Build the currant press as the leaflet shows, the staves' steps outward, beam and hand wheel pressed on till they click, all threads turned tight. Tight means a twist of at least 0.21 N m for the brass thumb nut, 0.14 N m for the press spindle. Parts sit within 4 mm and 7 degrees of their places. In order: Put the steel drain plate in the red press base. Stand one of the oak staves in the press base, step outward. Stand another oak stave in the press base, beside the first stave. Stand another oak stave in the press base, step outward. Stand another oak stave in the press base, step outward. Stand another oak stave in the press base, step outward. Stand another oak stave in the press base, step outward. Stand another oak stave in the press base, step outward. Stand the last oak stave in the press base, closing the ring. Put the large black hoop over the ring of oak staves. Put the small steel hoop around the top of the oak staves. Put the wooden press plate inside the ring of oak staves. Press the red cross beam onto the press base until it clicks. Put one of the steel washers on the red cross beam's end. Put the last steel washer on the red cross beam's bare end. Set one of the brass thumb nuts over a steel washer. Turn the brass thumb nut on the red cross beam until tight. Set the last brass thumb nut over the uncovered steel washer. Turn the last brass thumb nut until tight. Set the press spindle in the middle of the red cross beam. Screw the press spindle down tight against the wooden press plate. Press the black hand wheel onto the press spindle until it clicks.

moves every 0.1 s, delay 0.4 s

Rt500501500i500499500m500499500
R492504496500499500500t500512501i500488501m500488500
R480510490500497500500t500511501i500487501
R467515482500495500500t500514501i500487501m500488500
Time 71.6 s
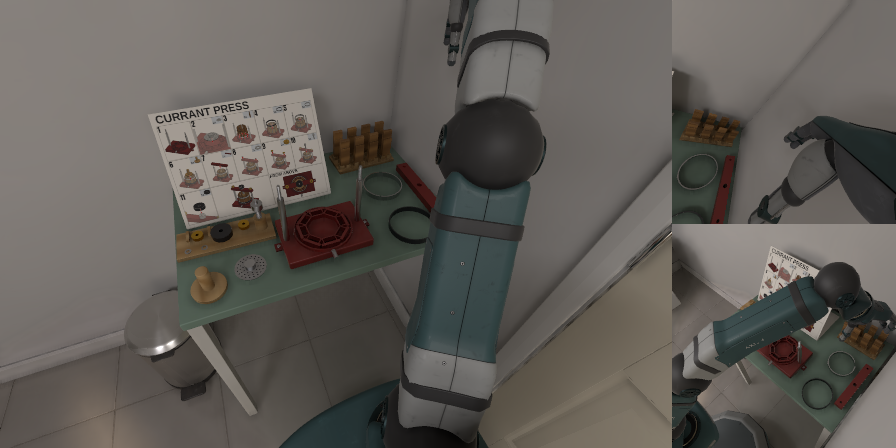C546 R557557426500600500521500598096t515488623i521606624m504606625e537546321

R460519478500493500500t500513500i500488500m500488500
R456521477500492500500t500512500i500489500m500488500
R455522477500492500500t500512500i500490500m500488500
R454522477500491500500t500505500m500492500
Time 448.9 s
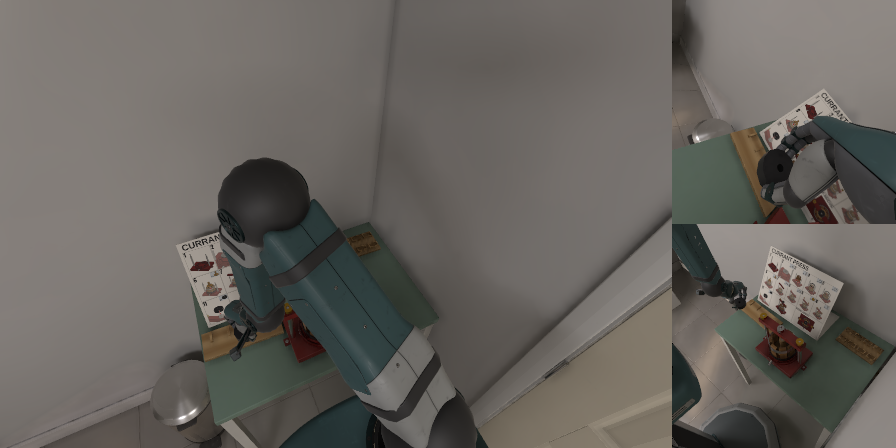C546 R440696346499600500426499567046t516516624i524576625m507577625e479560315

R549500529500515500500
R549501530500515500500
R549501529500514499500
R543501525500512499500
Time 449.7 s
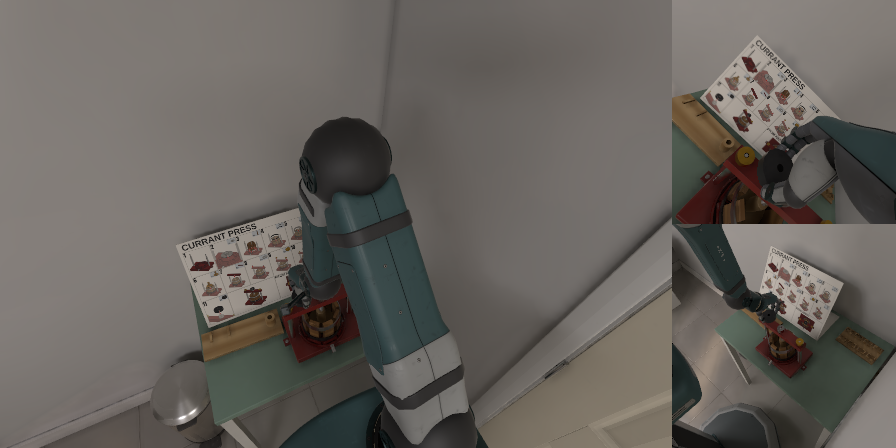C546 R477691367499600499458500591046t516516624i524576625m507577625e501553324

R506504503
hold
R501501501
hold
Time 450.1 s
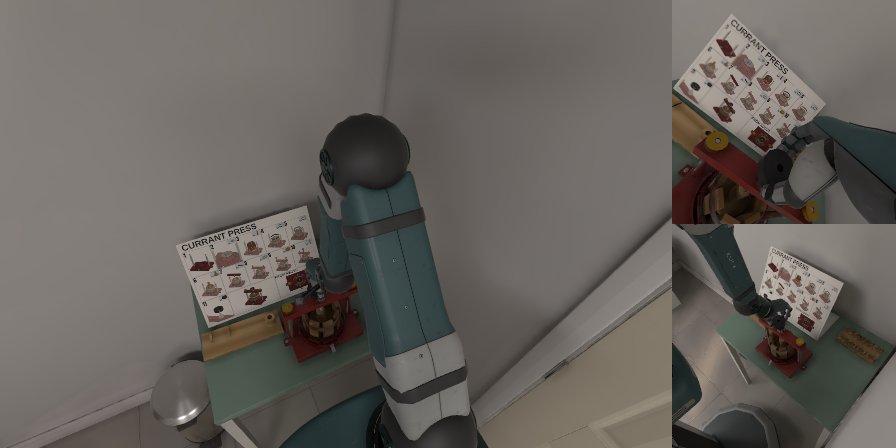C546 R486692372499600500466500594046t516516624i524576625m507577625e506553327

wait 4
R500505500
R500510500
R500512500
R500510500
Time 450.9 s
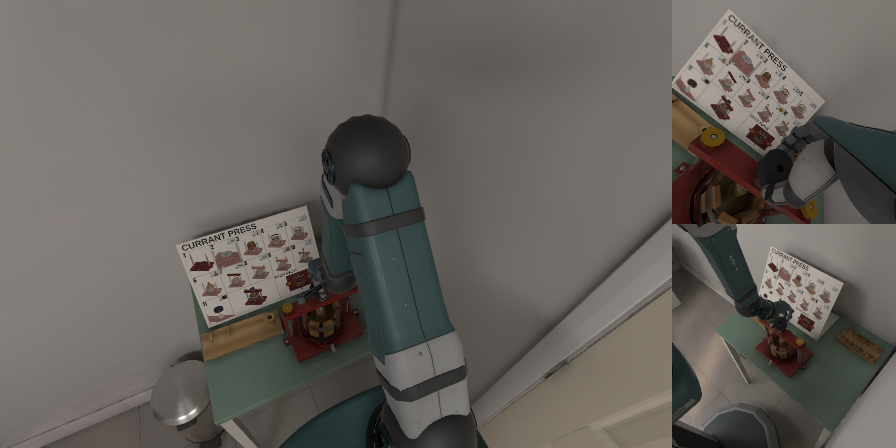C546 R487693373500600500467500594046t516516624i524576625m507577625e507554328

R500505500
hold
R500500500
hold
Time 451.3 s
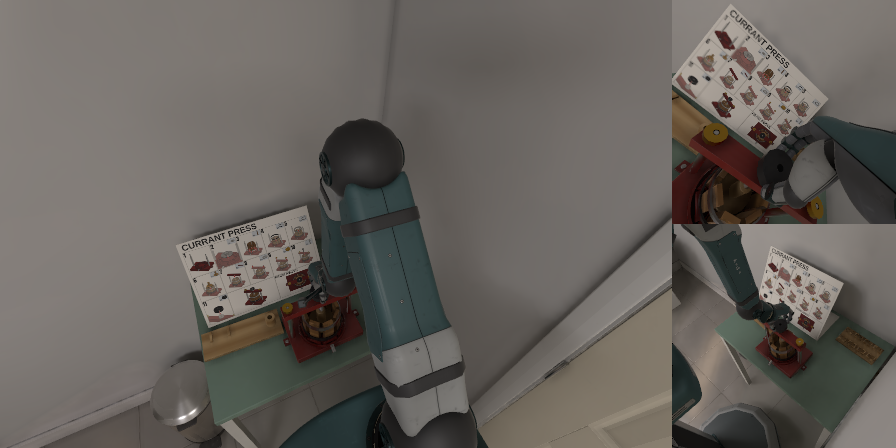C546 R487697373500600500467500594046t516516624i524576625m507577625e506557331

Rt500526494i499488498m499486496
Rt500509499i500496500m500495499
Rt500499500i500501500m500501500
Rt501497500i500503500m500503500
R500501500t501496500i500505500m500505500
Rt500492500i500510500m500509500
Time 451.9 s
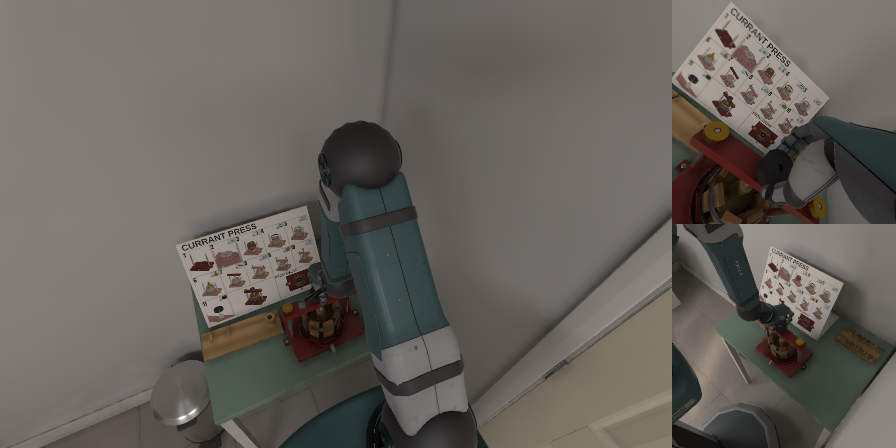C546 R487698373500600500467500594046t515516624i524576625m506577625e505558332

Rt500494500i500507500m500506500
Rt499497500i499503500
hold
Rt500501500
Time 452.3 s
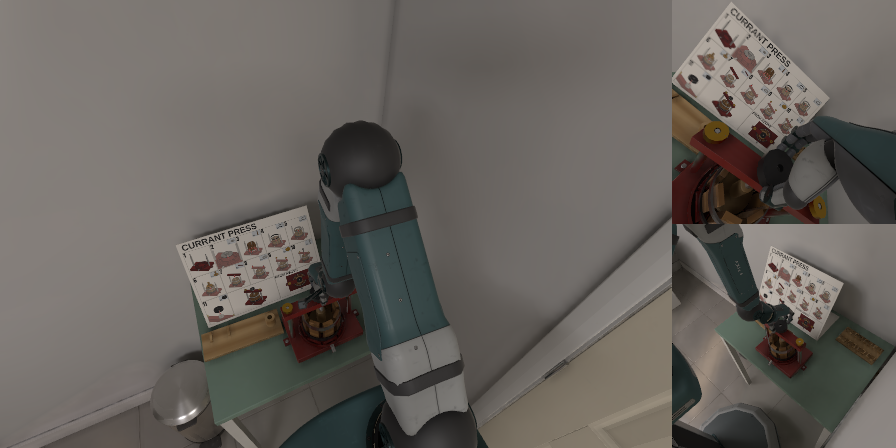C546 R487698373500600500467500594052t516512624i524579625m506580626e505558332

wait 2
R500494500
R500488500
R501486499
R501488499
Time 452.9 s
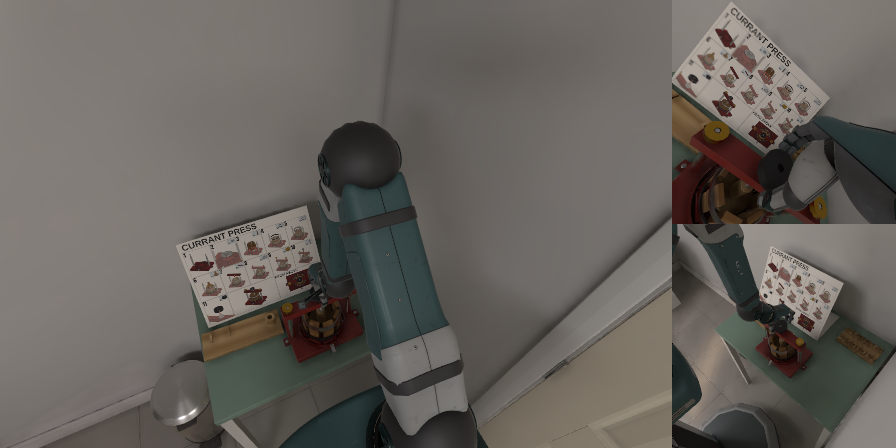C546 R487698373500600500467500594063t515508625i524585625m506586626e505558332

hold
R500498500
hold
Rt500511500i500488500m500488500
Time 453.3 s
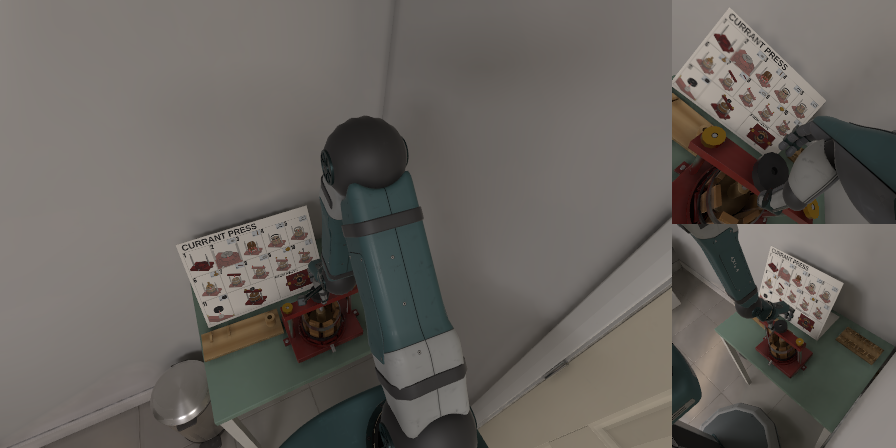C546 R487693373500600500467500594063t515508625i524585625m506586626e506555329

Rt500512500
Rt500511500i500488500m500488500
Rt500510500i500487500m500487500
Rt500510500i500488500m500487500
Rt500510500i500487500m500487500
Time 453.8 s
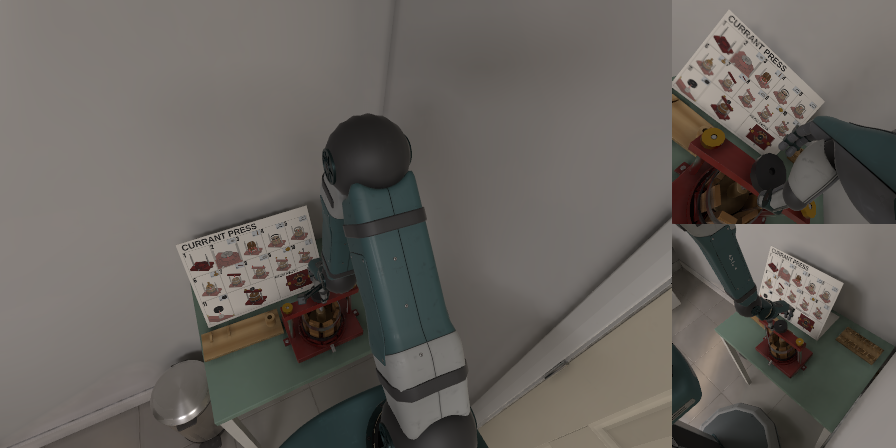C546 R487692373500600500467500594059t515510625i524583626m506584626e507554328

Rt500511500i500494500m500493500
Ri500496500m500497500
Rt500507498i500495499m500495498
Rt500504499i500497499m500497499
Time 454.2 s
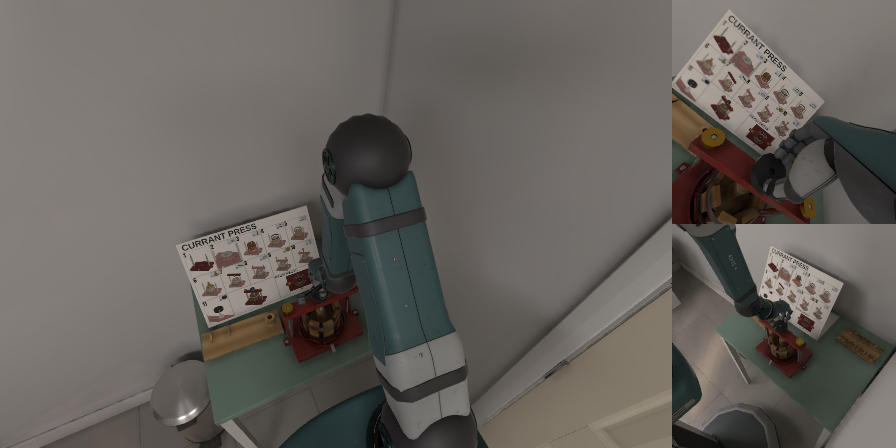C546 R487692373500600500467500594027t515524625i524566626m507566626e507554328

Rt500508497i499495498m500495498
Rt500501500i500501500m500500501
Rt500505499i500497500m500497499
Rt501512496i499493498m499494497
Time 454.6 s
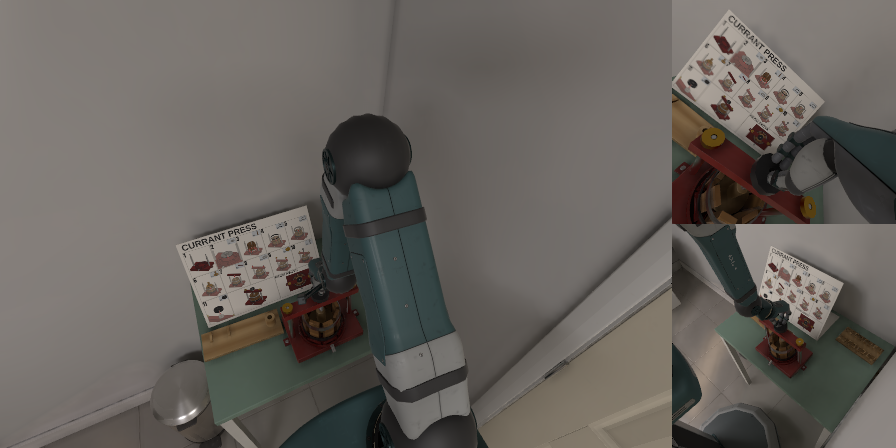C546 R487692373500600500467500594009t515534624i524558626m507559626e507554328

Rt500498501i500501500m500501500
hold
Ri501504501
Rm500502501
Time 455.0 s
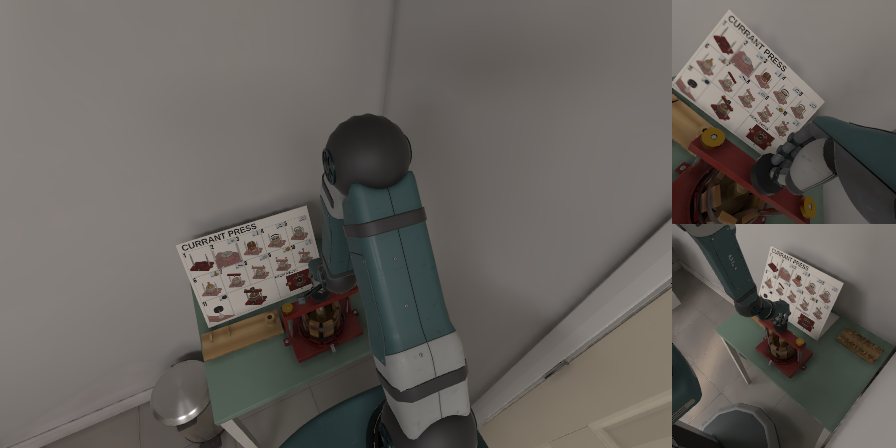C546 R487692373500600500467500594002t516539623i523556625m507555625e507554328

hold
hold
R501503498502500500500
R502506496503500501500
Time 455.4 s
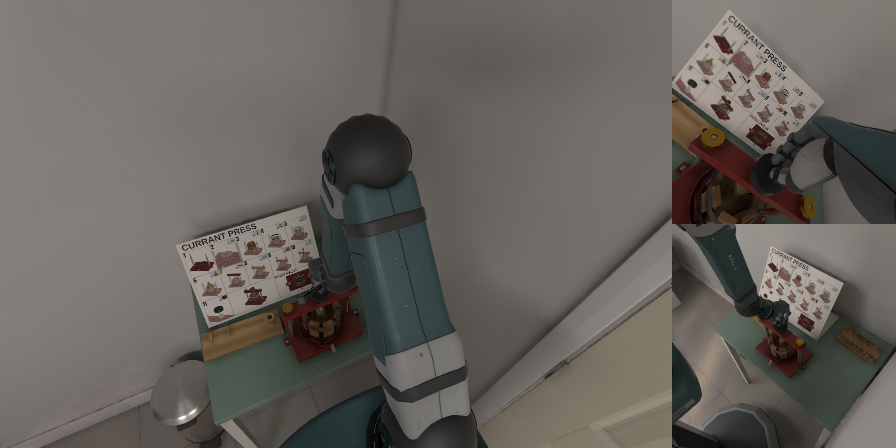C546 R487692373500600500467500594003t515538624i524556625m506556625e507554328

R502507497503500501500
R501507498
R501509499
R500512500t499499501
R500515501
